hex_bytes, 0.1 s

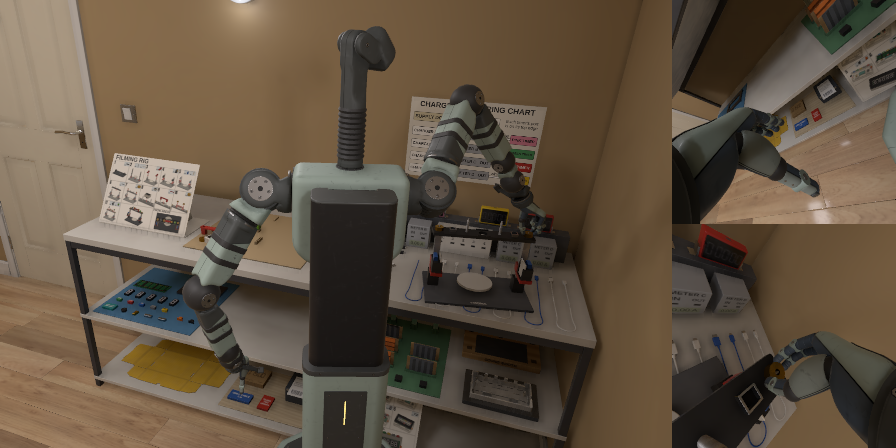R 635 612 1382, 0 100 1, 99 0 14, 20, tips 13 23 104, 20 55 105, 4 57 106, -9 36 47. L -262 1092 1210, 2 100 1, 3 1 -100, 81, tips 13 10 103, 18 -89 104, 3 -90 105, -11 -90 102. Base. Camera 1620, 1 40 92, 100 -3 0

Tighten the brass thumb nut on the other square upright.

8008008008017F9AAAEE5800800800800800800800800800800800800800800800800800800000800800800800800800800800800800800800800800800
